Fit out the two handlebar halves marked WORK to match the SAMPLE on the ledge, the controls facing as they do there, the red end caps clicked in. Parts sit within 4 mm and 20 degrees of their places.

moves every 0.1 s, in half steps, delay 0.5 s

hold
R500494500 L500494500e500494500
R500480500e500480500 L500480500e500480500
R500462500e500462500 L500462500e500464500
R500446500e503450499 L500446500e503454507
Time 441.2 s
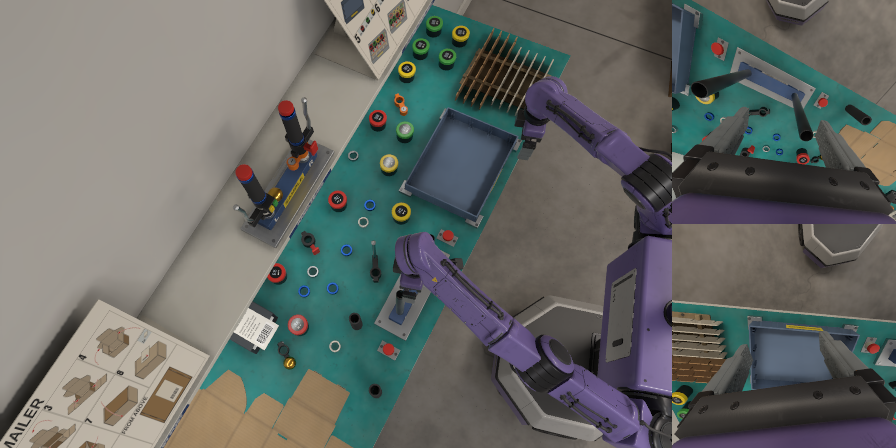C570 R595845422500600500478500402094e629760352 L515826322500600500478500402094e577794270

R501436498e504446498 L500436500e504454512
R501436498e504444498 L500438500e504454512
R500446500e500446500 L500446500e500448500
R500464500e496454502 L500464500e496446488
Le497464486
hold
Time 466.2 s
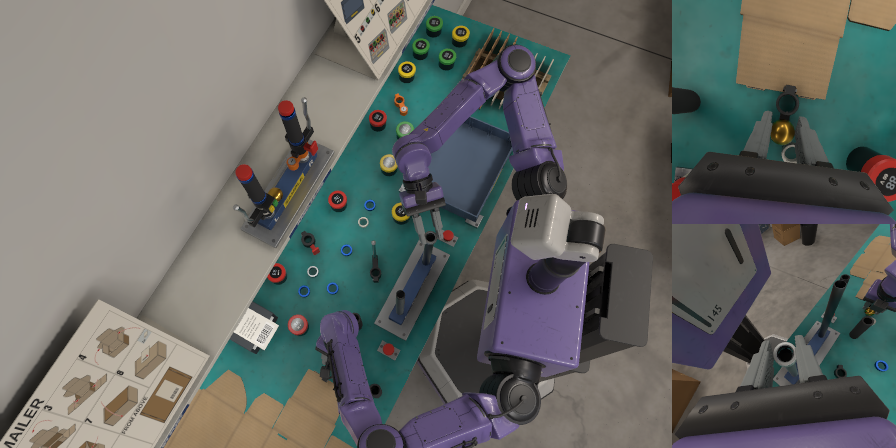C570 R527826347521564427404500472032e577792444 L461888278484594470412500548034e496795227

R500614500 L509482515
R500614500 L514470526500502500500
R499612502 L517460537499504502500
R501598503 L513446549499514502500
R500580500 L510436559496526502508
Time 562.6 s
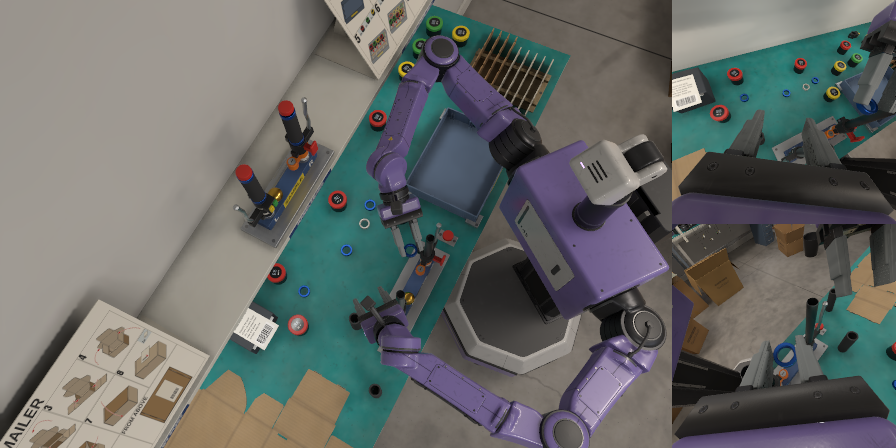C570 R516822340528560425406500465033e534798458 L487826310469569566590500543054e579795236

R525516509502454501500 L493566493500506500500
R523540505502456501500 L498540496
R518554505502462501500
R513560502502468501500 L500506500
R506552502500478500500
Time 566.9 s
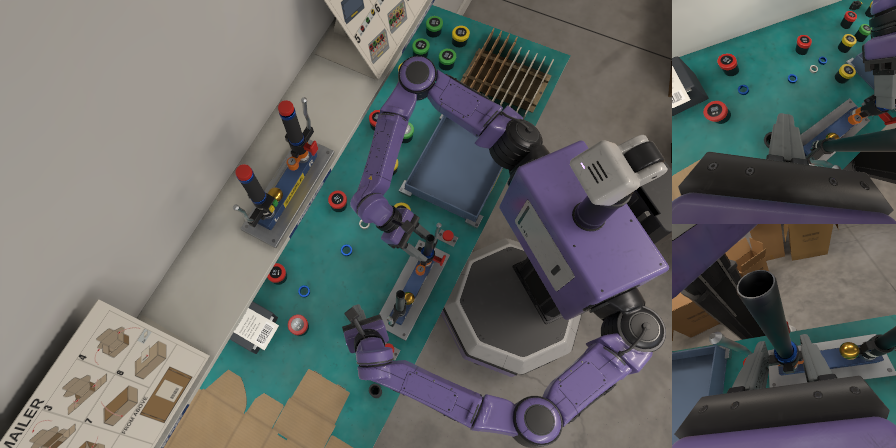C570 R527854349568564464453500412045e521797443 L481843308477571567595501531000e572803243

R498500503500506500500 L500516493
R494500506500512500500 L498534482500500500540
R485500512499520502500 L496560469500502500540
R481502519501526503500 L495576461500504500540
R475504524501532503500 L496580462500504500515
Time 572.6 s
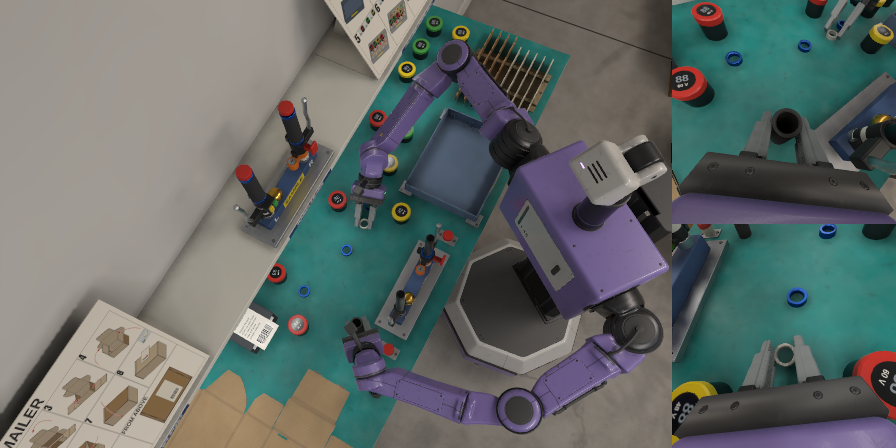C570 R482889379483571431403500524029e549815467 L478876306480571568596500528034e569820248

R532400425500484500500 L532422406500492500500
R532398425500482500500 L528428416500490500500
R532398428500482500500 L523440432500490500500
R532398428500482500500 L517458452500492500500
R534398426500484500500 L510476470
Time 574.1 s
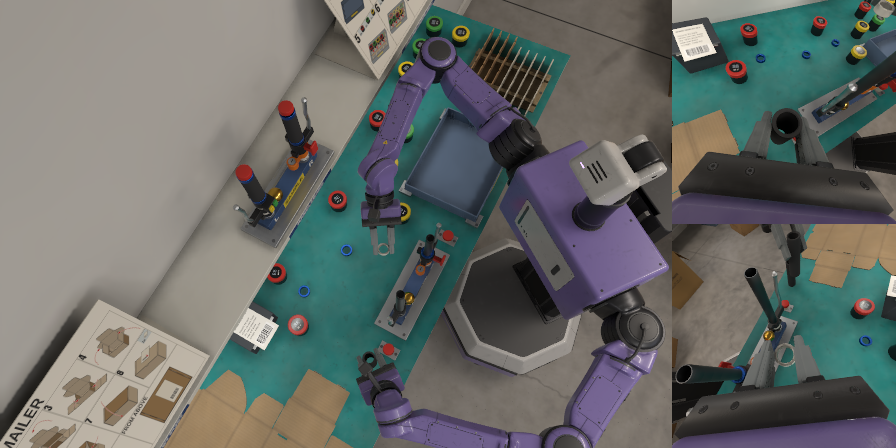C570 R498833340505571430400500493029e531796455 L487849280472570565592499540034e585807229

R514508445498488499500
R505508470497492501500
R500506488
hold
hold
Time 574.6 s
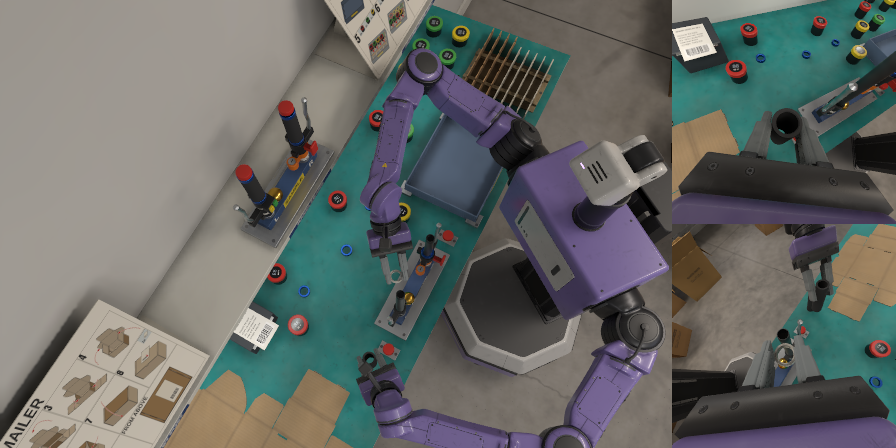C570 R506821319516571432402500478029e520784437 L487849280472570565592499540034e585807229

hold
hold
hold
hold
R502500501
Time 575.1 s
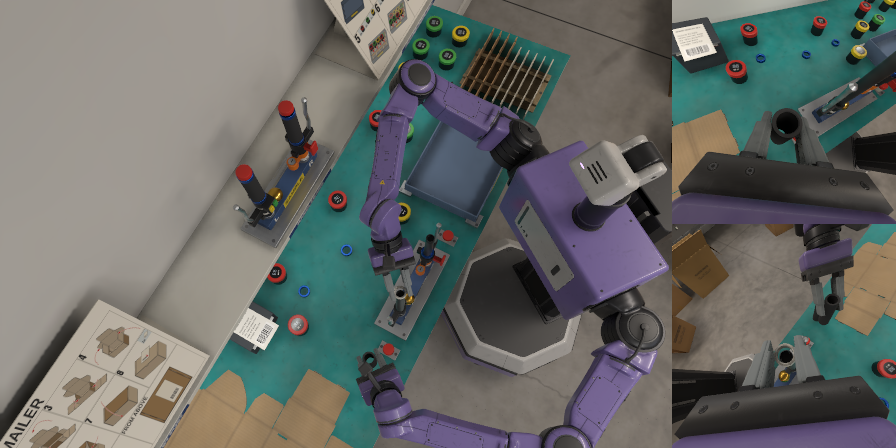C570 R508822311520571432404500472029e517784430 L487849280472570565592499540034e585807229

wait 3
R500506500
R502514501501498498500
R503520499
R503522499
R500528500
R500538500
R499560502
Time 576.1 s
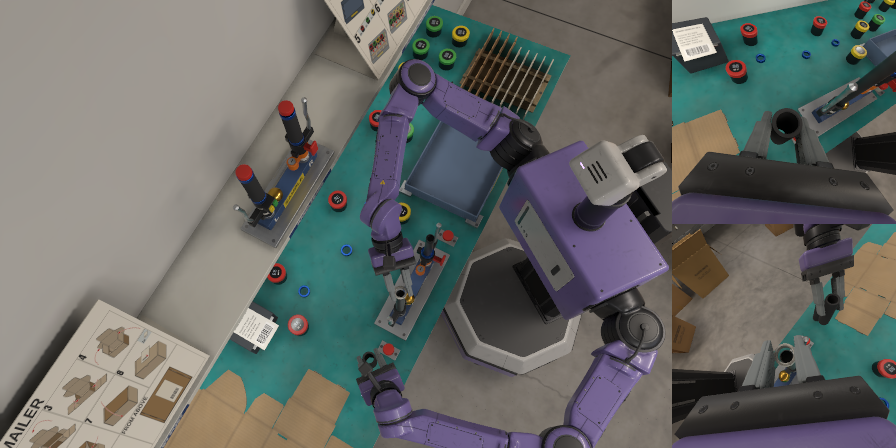C570 R508822311520571432404500472029e517784430 L487849280472570565592499540034e585807229

R500582500
R500598500
R502606501
R502606501
R501602503
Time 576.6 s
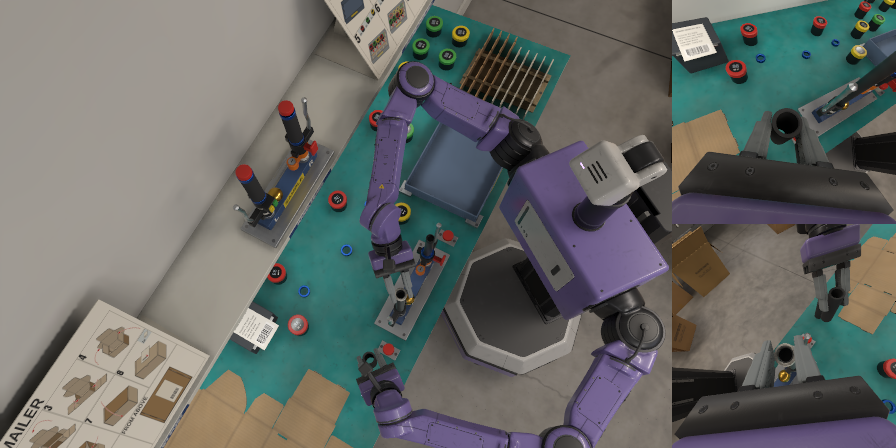C570 R508828311521571433404501471029e516786430 L487849280472570565592499540034e585807229

R500586500
R500570500
R500550500
R502534501
R502520501
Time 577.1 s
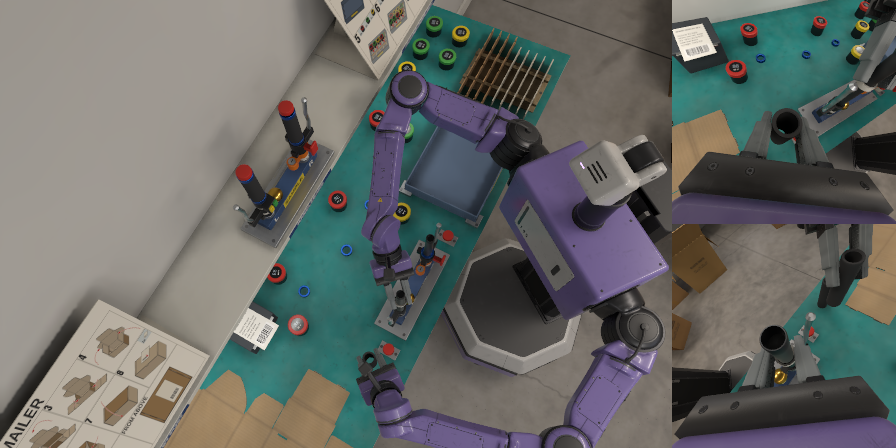C570 R508848311521571433404501471029e513793429 L487849280472570565592499540034e585807229

R500510500 L502496501
L507484507499502502500
R500502500500500500513 L512466515499504502500
L522438529499506502500
R501498503 L529414540500506500500
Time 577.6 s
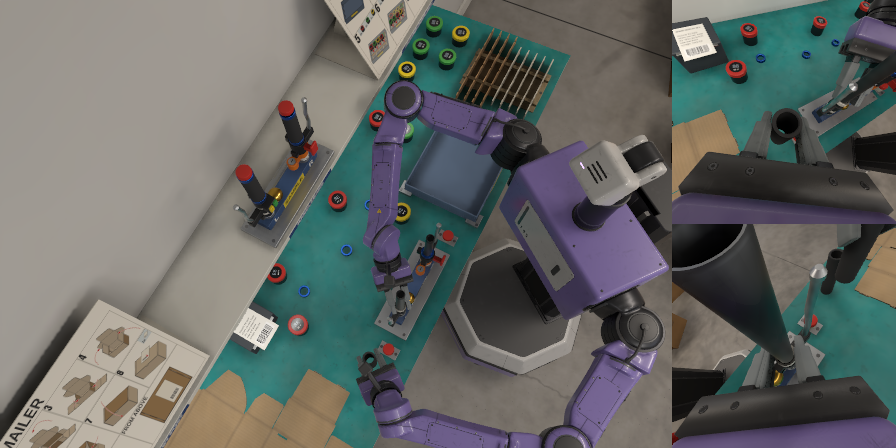C570 R508863311521571432404501471029e511798427 L487849280472570565592499540034e585807229

R498490511 L537398550500506500500
R495482518 L541394555e513446499
R493472529 L543392562500504500500
R490468541500502500500e522482540 L545396567
R486472565500506500500e533490562 L546400573
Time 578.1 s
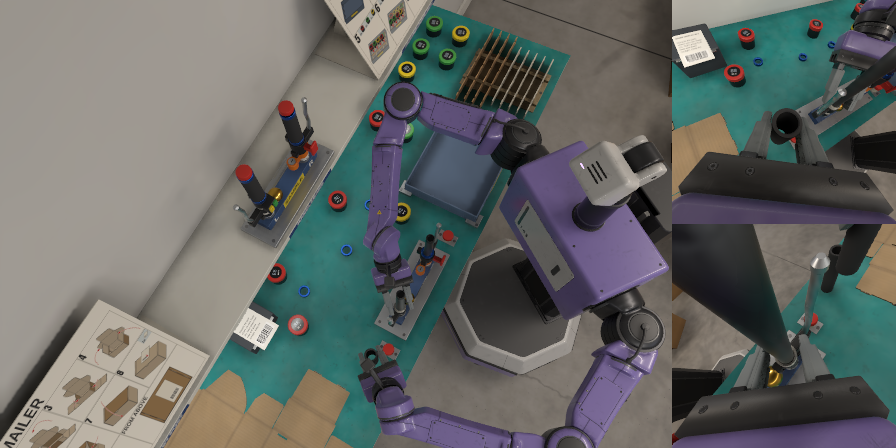C570 R508864311521571432404501471042e511799427 L489844282472570565592500539034e586805229

R483482589500510500514 L547406578
R479498610500512500500 L549416589
R478508622500510500500 L551428598
R476520628502508501500 L550444606500500500500
R474524628 L550460611
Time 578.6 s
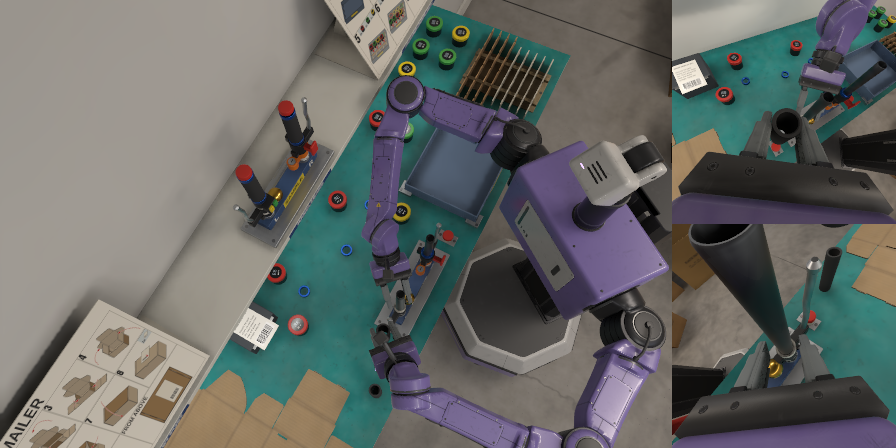C570 R507860316520571432404500472042e514798432 L497822294474571566593501536034e589794228

R472528627 L549478615
R469532628 L547492619
R469534628501496498500 L545508622500502500500
R468536627501494498500 L543518621500506500500
R466538626501492498500 L541528617500508500500
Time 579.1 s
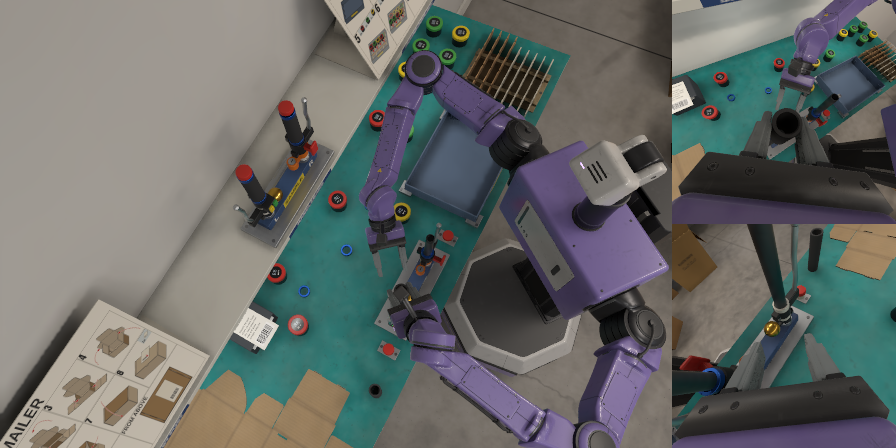C570 R503859339515570431402500479056e527802452 L508804313474571566593501536034e590785231

R464540625501492498500 L536532607500508500500
R463540619503492499500 L530530589503508499500
R465540613502492501500 L520526568502508501500
R472536594 L513518542502508501500
R478532574500494500500 L506512520
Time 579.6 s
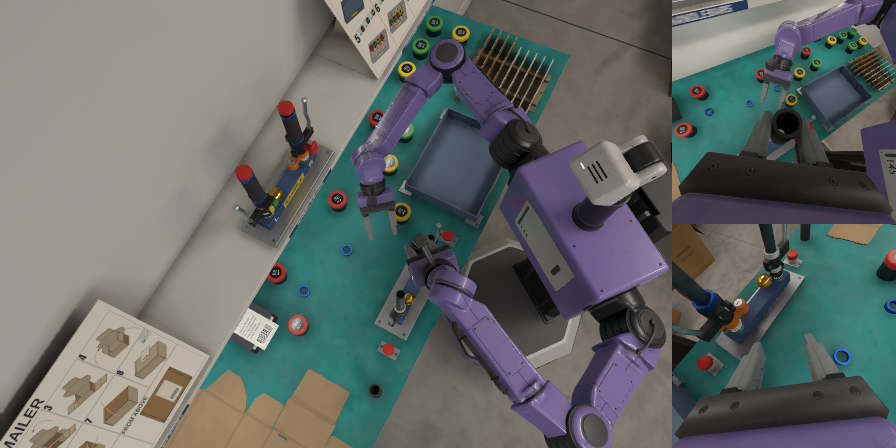C570 R496866366515571431402500479056e544811465 L518803339475571566594501535034e584779239

R487524546 L503504507
R492516523
hold
R499504502503500499500
hold
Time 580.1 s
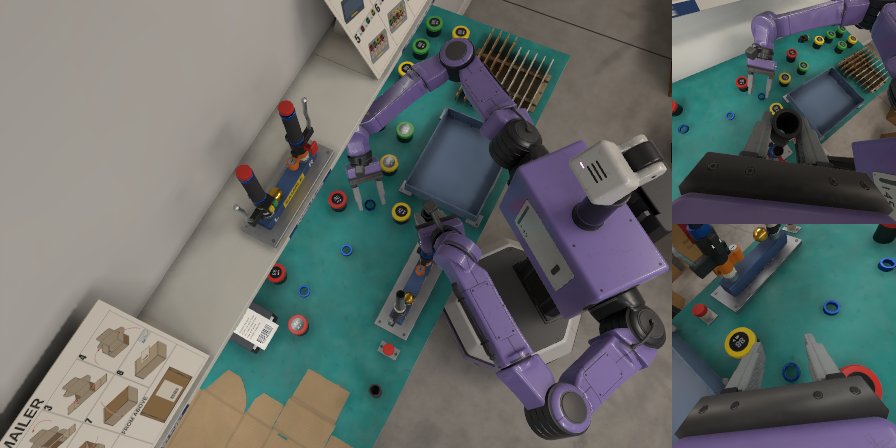C570 R489874391519571432404500473056e550814468 L524809358479571567596501529034e576778248

hold
hold
hold
hold
L504502486501500498500
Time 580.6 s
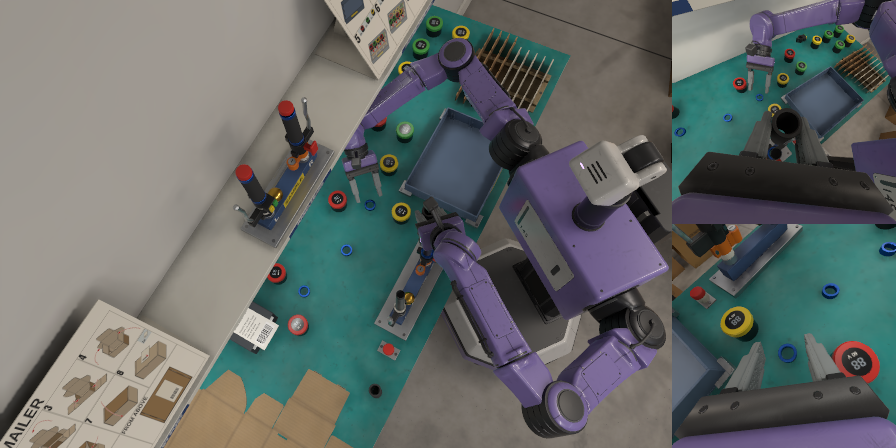C570 R487878397520571432404500472056e549814467 L524810359480571568596501528034e576778248

L509502472
R502510494 L513502461
R504522486499500502500 L512502460
R505538484 L510506470498500499500
R504548486 L505510482e510500488
R502548494 L503514492e506498494
R501540498 L501516498
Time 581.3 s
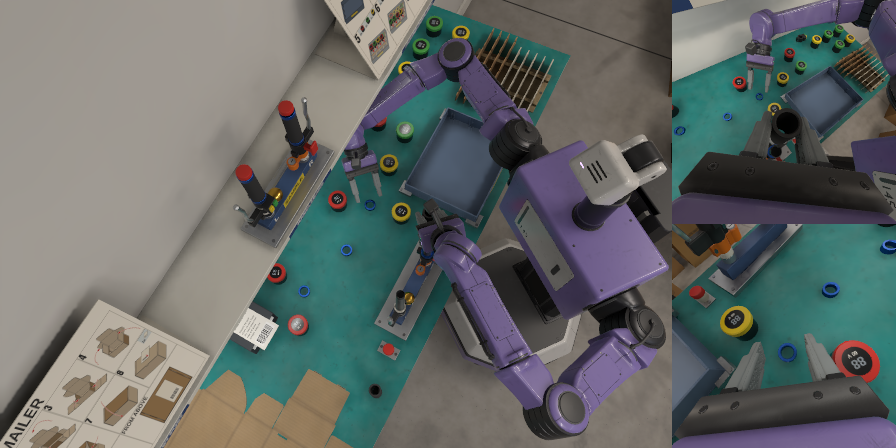C570 R487878397520571432404500472056e549814467 L525810357480571568596500528034e577779246

R500524500 L501522498
R501512498 L501528498
L501542498
R500502500500500500460 L500556500
R500500500500500500460 L500566500
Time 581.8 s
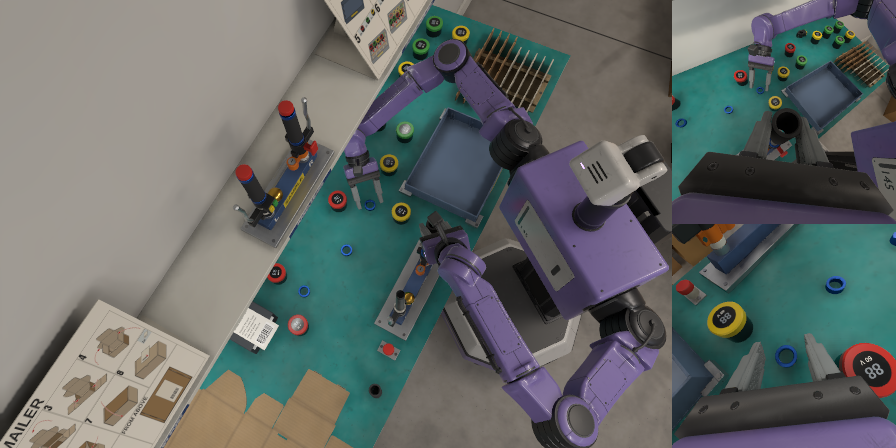C570 R488885394520571432404500471056e546813466 L526811351480571568596500528034e580780242

R500500500500500500460 L500570500
R500500500500500500490 L503572499
R500496500500500500490 L501570498
R502484501500500500490 L501566498
R503468499500502500500 L500560500
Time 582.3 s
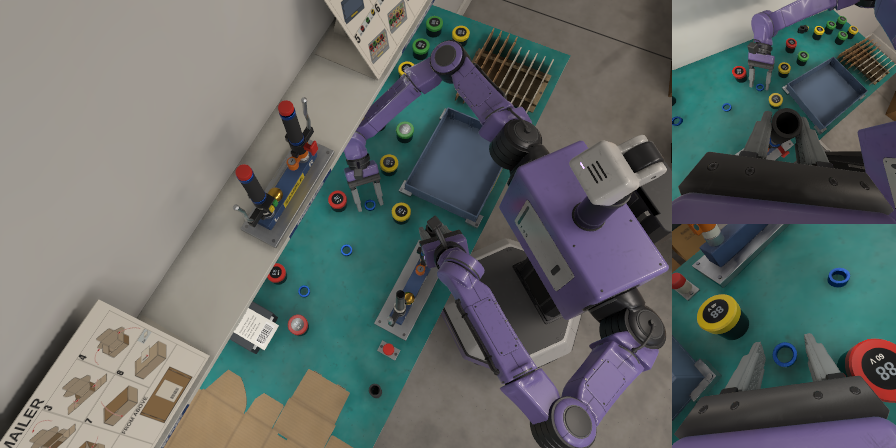C570 R488889394520571432404500472045e544812465 L526819351480571568596500528034e579783241

R511450498500508500500 L503548499
R522434495500518500500 L503534499
R548426493500524500500e600532534 L501520498
R571420489498526499500e620534532 L501512498
R587418483498520499500e616528523
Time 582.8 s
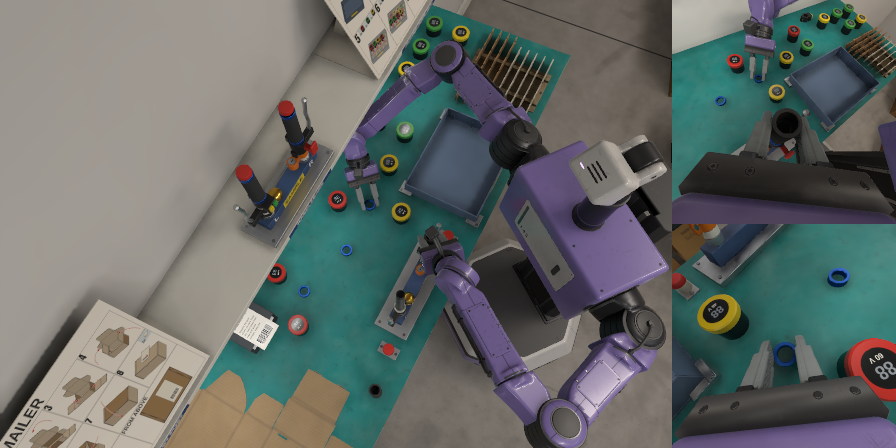C570 R488888394520571432404500472032e544813465 L526834351480571568596500528034e577788240

R592414476e598518514 L501502498500500500510
R590410468500498500500e572510506 L500498500500500500509
R586406463501486498500 L501498498
R578402458499478497500 L503490492
R572400451499472497500 L505484484
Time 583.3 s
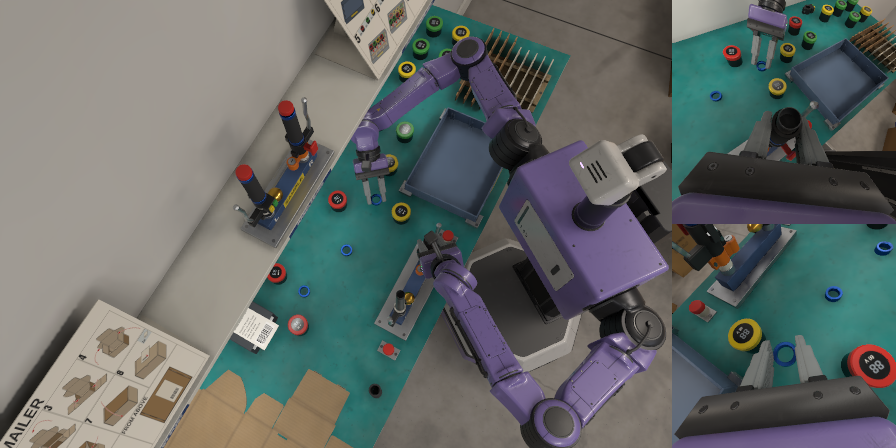C570 R494875393511571430401499484032e561818471 L526842351480571568596500528034e576791240

R563400443498468499500 L509472472500498500500
R559400436498464499500 L513466458500494500500
R552400427498460499500 L518468435498484499500
R545404420498458499500 L525478414497476498511e579474449
R536410409498456499500 L522494393494474498500
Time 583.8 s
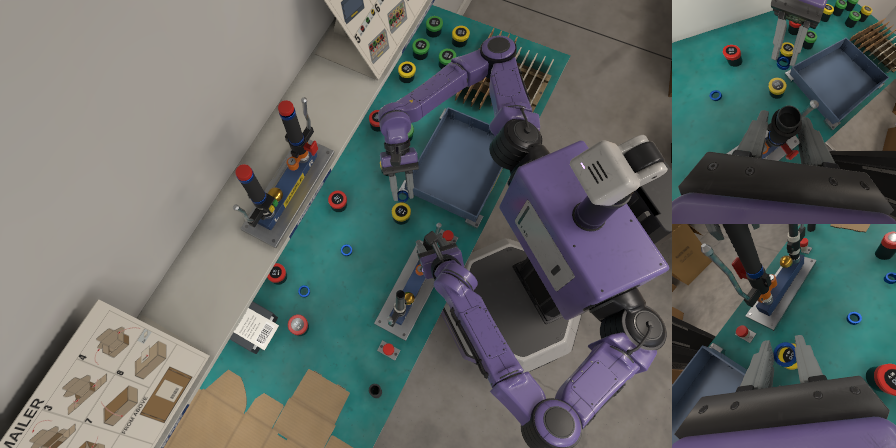C570 R513855387511571431401499484032e576821473 L527842351480571568596500528043e577791240

R528420401498456499500 L515510378492478497500
R517436397498456499500 L497530372492486495500
R508454396498460499500 L482544374492496495500
R501476410498466499500 L464558383492502495500
R497494431498474499500 L450566394492506495500
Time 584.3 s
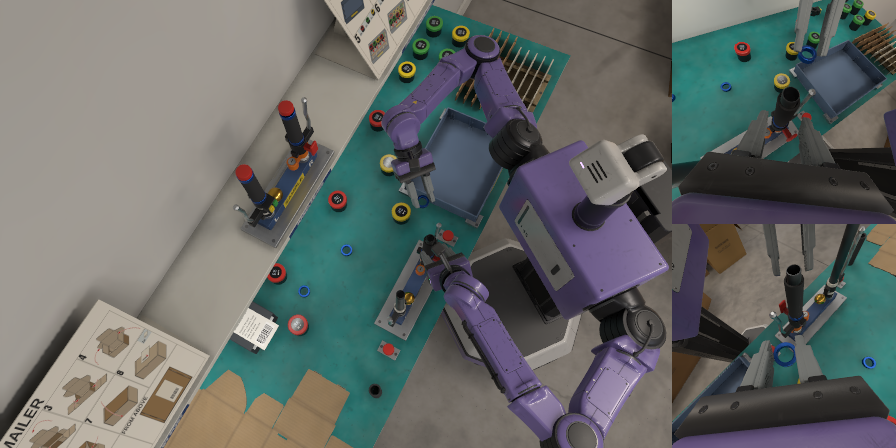C570 R525834373528571436409500459032e561817471 L530836340475572565593500536054e586788232

R497506457498482499500 L441572404491506496500
R497508479 L431576415491506496500
R497504493498496499500 L425580425492504497500
L419584433492500497500
R500500500 L417584444492494497500
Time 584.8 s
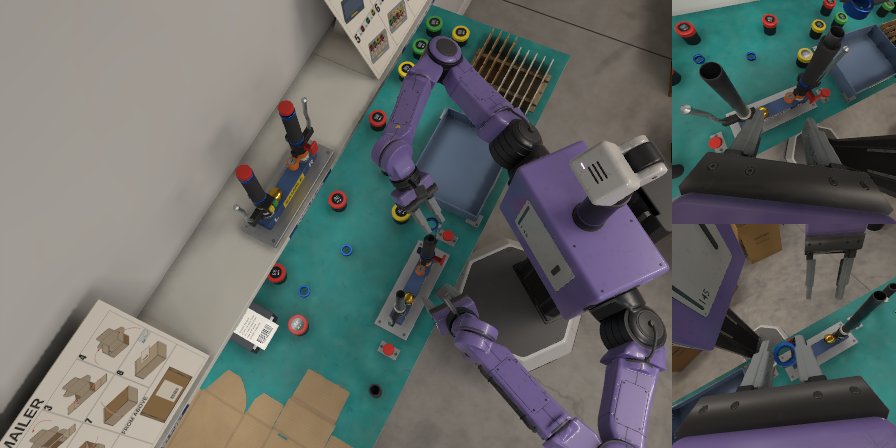C570 R529821352547571448425500433032e534799458 L529841314471576559590500544054e603792222

L421582453494488498500
L434570466494482498500
L449556479496480499500
L470534490496484499500
L486518496497490501500
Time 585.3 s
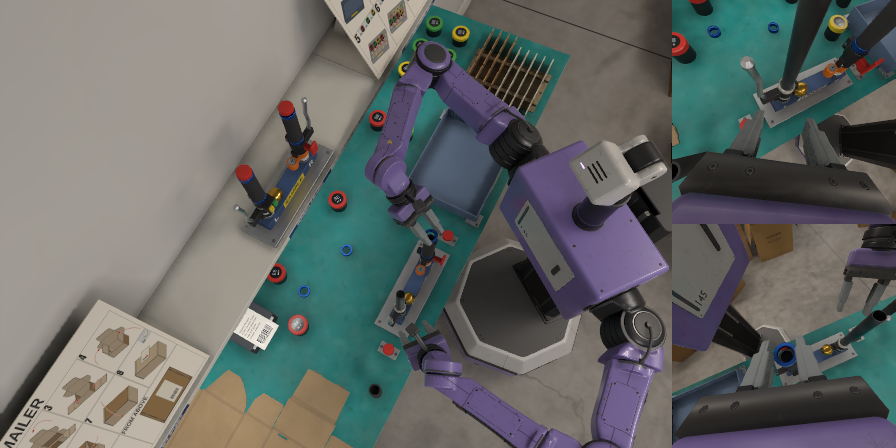C570 R528822347551571451431500428032e528796452 L514858295476579556591499541054e598799223

L496506499
hold
hold
hold
hold
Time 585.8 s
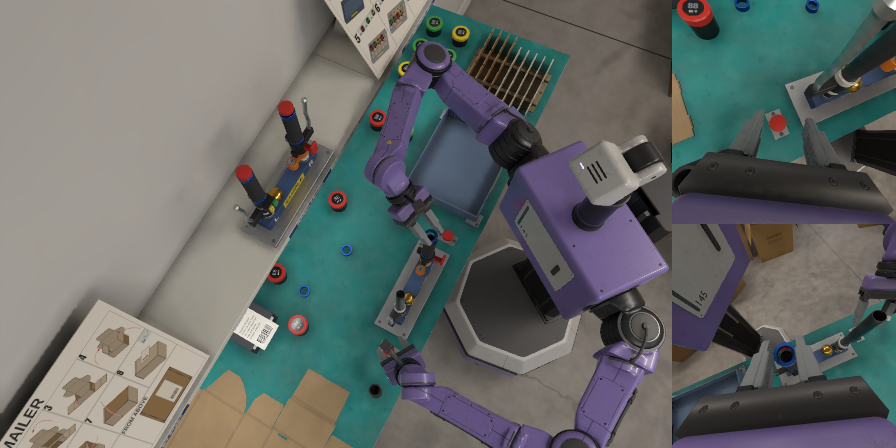C570 R528822347551571451431500428032e528796452 L500872288472582550586499550054e589805227

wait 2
R500506500 L496510507
R502514501 L492522512502498501500
R502518501 L490540515
R500520500 L491550513
R500520500 L495548508
R500522500 L498540503
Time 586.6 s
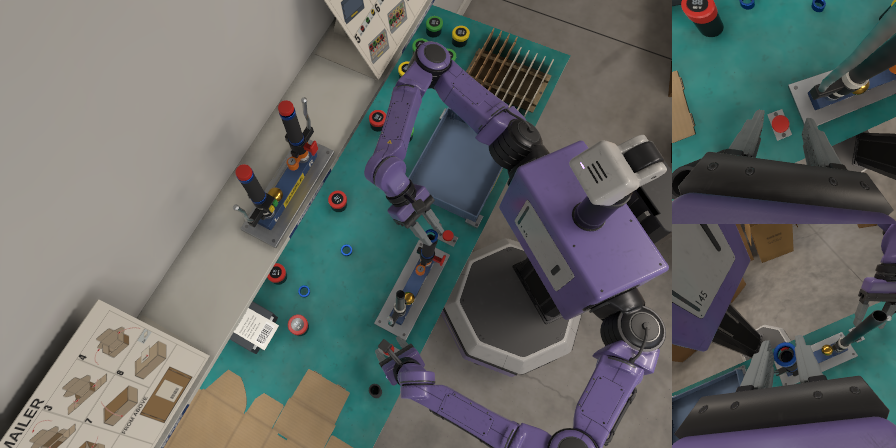C570 R528822347551570451431500428032e528796452 L500873288471582549586500552054e589805227

R500520500 L499524502
R500518500 L500512500
R500514500 L498504499
hold
R500504500
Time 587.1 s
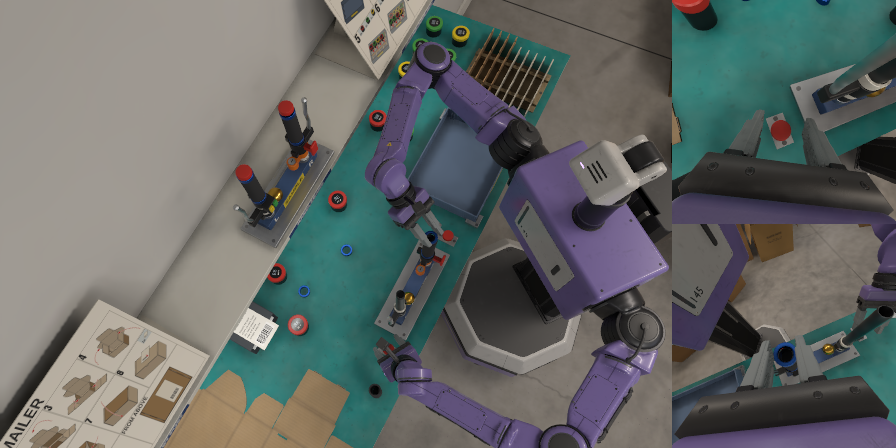C570 R528825347552570451431500428032e528797452 L498881291470582549585500553054e586809229

hold
L502500501500500500460
L502500501500500500460
L500500500500500500460
hold
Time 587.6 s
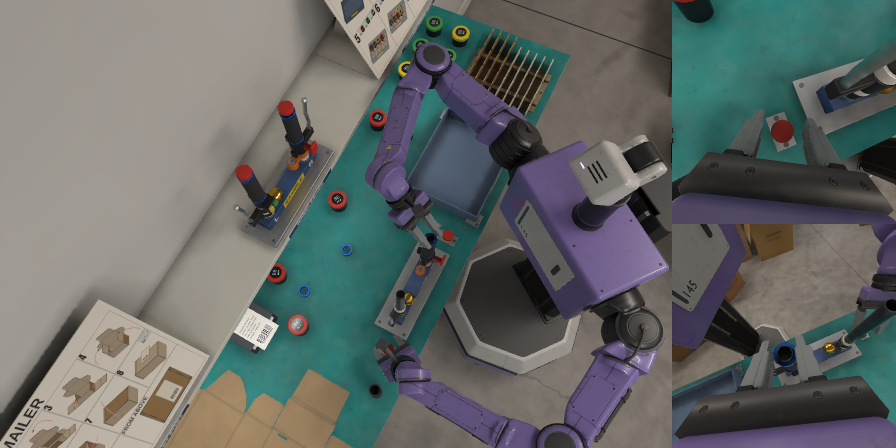C570 R528829347551570451431500428032e528798453 L498884291470582549585500553054e585811229

R500502500502500501513
hold
hold
hold
R499496502 L500494500
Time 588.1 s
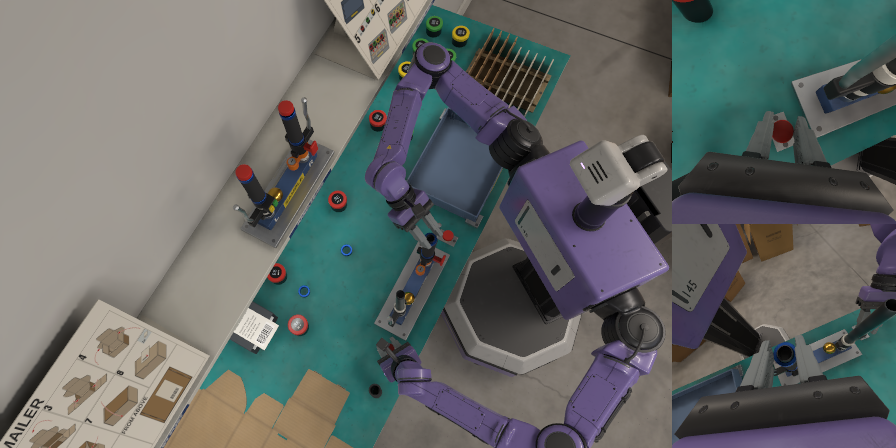C570 R528829347551570451431500428032e529798453 L498884291470582549585500553031e585811229

R493488507 L500482500
R485476516 L503466499500502500500
R475466524 L504450498500506500500
R469466533499508502500 L514434493500512500500
R466474542501518503500 L530420486500520500500
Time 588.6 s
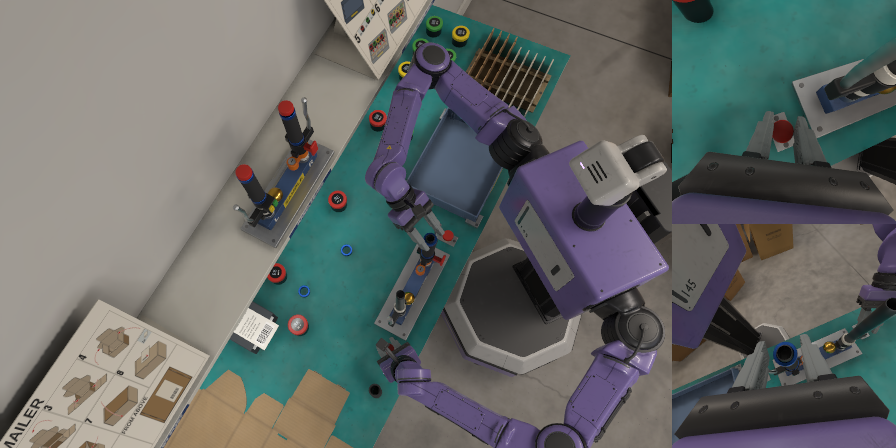C570 R528829347551571451431500428045e528798453 L498884291470582549585500553031e585811229

R468496549503530502512 L550408482500526500500
R478524552503538502500 L563398484500528500500
R487552553503542502500 L570394491501526498500
R493574558503544502500 L573392502501522498500
R496588564503546502500 L572394518499518497500
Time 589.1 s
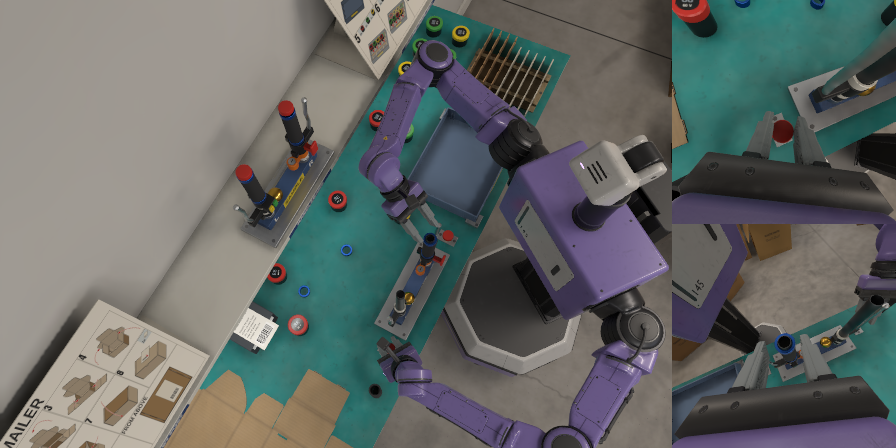C570 R524824352550571450429500429045e530798454 L499875290472582550587500549031e587807228

R499596575502544501500e627566547 L568396535499514497500
R498594584500542500500 L562400552499510497500
R497590593500538500500 L554406571501508498500
R494582601498536499500 L545416584
R491574609498530499500 L535424597
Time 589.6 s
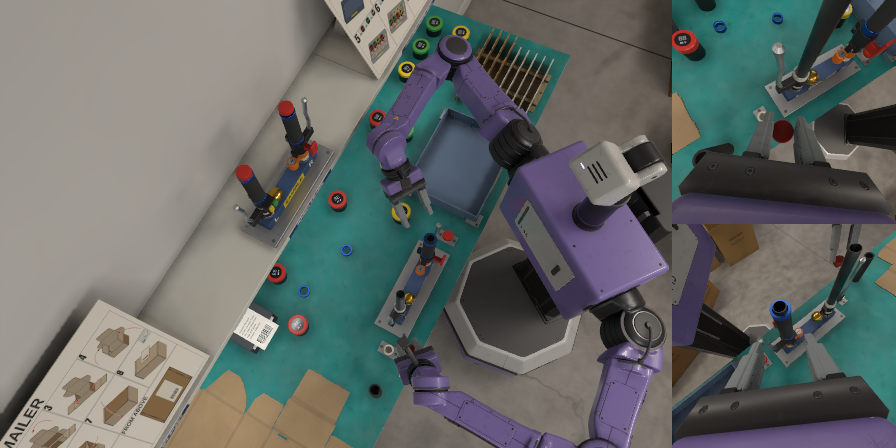C570 R520832363532573439412500453057e544808465 L513853288481582555595501533031e598799223

R487564616498528499500 L526434607
R484556621500524500500e595502490 L517444614
R481548624500522500500e576494490 L511454619
R479542627500520500500 L504460622502498501500
R476534628500518500500 L498466625
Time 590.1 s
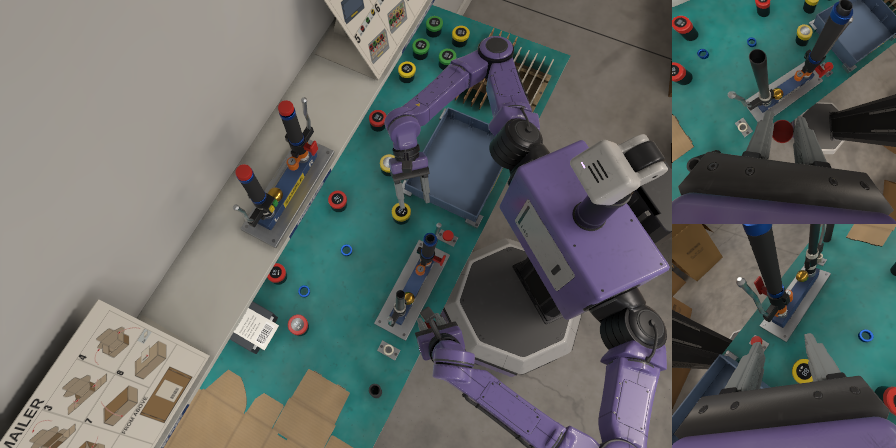C570 R519852383512572431402499482057e574821473 L525832301485582555596500527031e603790223

R475528630500518500500 L494472627502498501500e435456575
R475524630500518500500 L490480625
R474522631501518498500 L486488620502498501500
R474520631503516499500 L485496604
R472516632503516499500 L486502584
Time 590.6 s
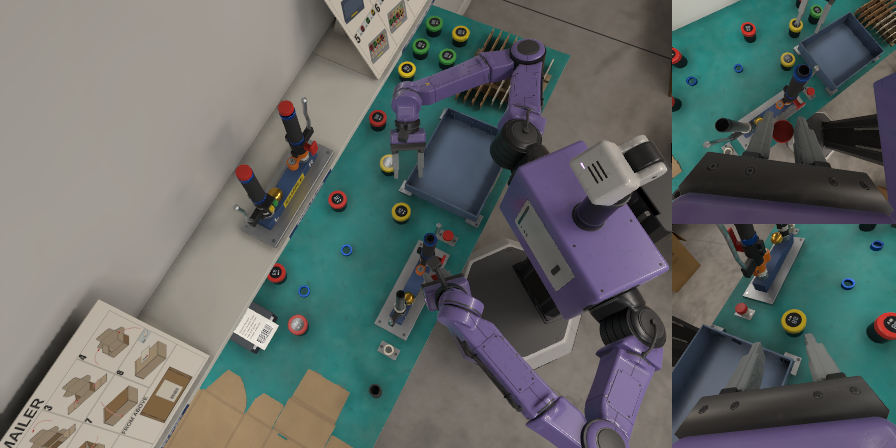C570 R515863409500571429400499499057e595822471 L528821326485582555596499527031e592781231

R470514631503516499500 L489506557
R470512631503518499500 L492506531
R470510631504518501500e462484511 L496504514
R470510631506520499500 L498502503500498500500
R469510632507520500500
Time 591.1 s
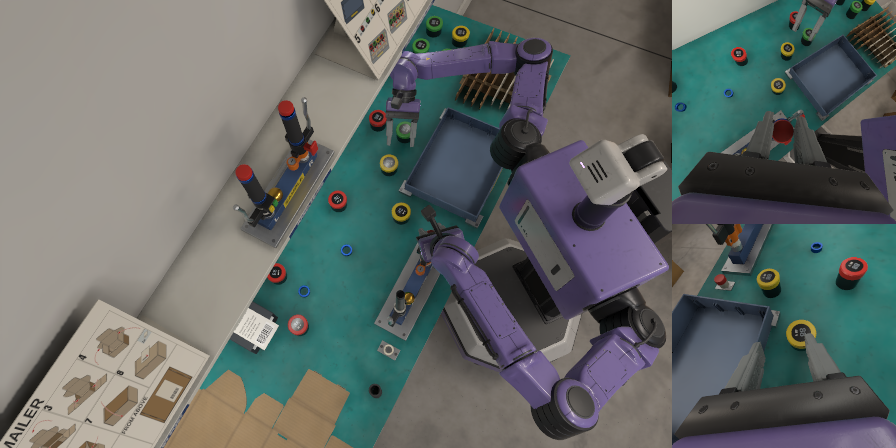C570 R510868438491571430401500513057e599821470 L526818352485582555596499528031e579774248

R469510632507522500500
R466512633508522498500
R467512631509524497500
R467512629509526497500
R467512624512528496500
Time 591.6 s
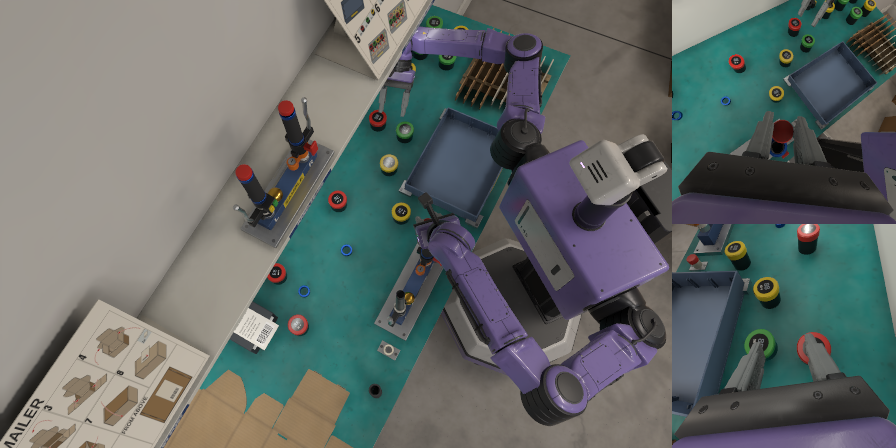C570 R504871466482573434404500526057e592818472 L524819358484582555596500528031e575773254

R472512606512528496500
R478510578512526496500
R483506548509520497500
R489504524506514499500 L501500498
hold
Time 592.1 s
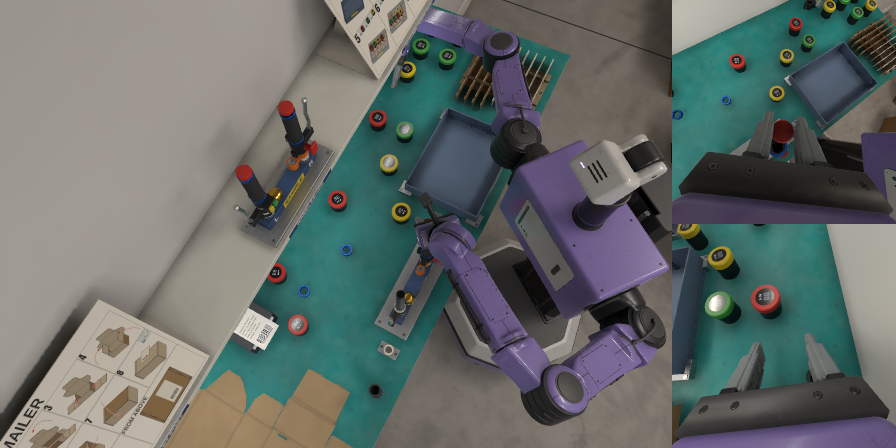C570 R499874495473576441410501543057e578817473 L524819358484582555596500529031e575773254

R496500502
hold
hold
hold
hold
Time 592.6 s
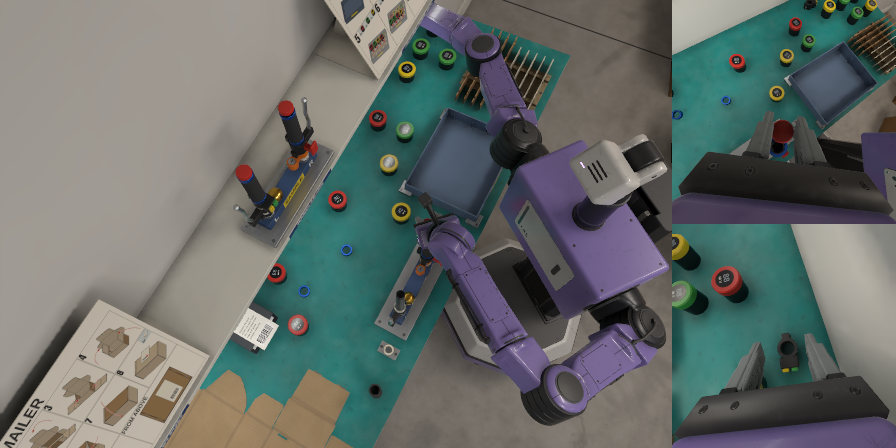C570 R495876509467581451417500556057e566817472 L524819358484582555596500529031e575773254

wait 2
L504500486
L507502474499502502500
L510504466
L511508469
L507510478
L505512489
L501516496
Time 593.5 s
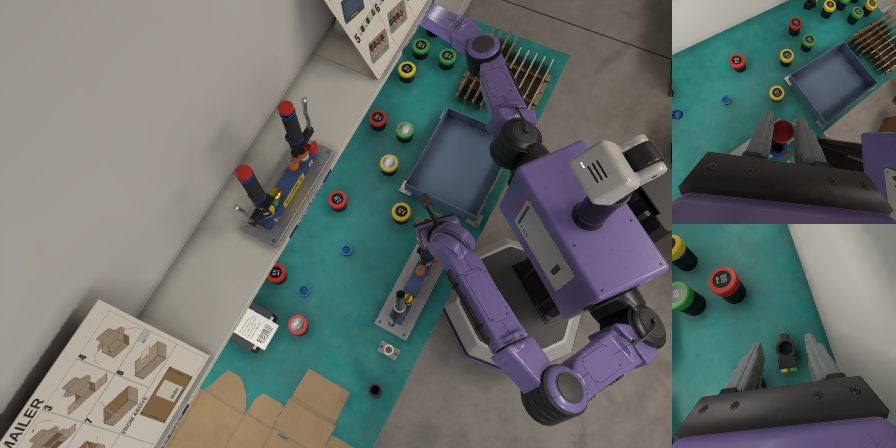C570 R495877509466581451418500557057e567817472 L524819357484582555596500529031e575773254

L500518500
L500522500
L503522499
L501520498
L500518500
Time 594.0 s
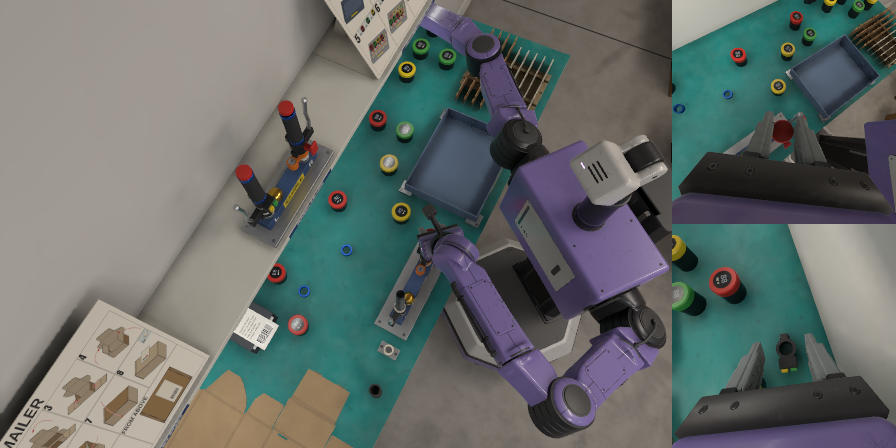C570 R495876509466581451418500557057e566817472 L526821352484582555596500528031e578774249

L500514500
L500518500
hold
hold
L500510500
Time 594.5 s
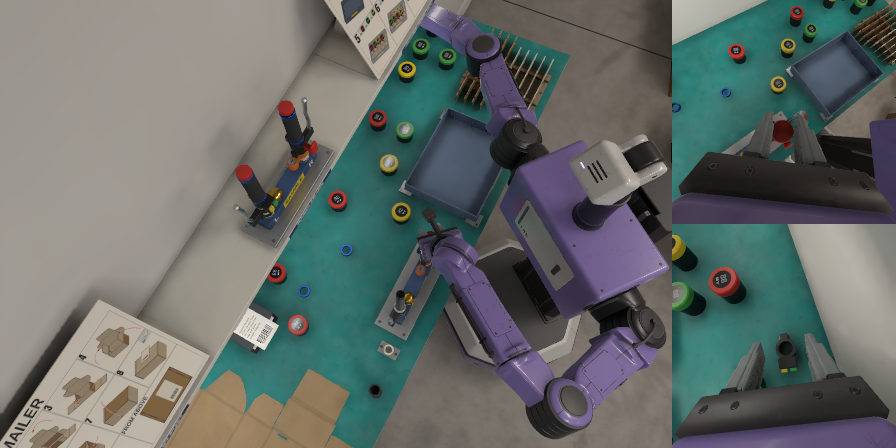C570 R495876509466581451418500557057e567817472 L526825352484582555596500528031e577776249

L500506500
L500500500
L500498500
L500494500
L500492500
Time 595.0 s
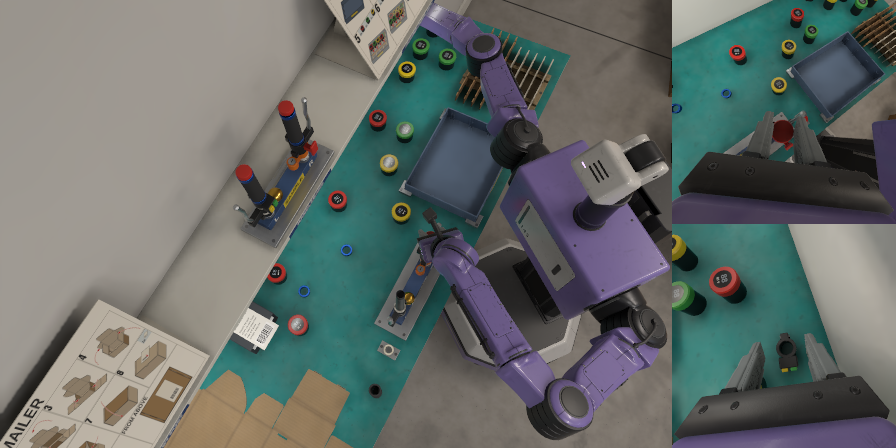C570 R495876509466581451418500557057e567817472 L526825352483581556596501528031e577776248

hold
hold
R495512492501498498500 L500496500501500498512
R493526486 L501496498
R492542483 L502490497
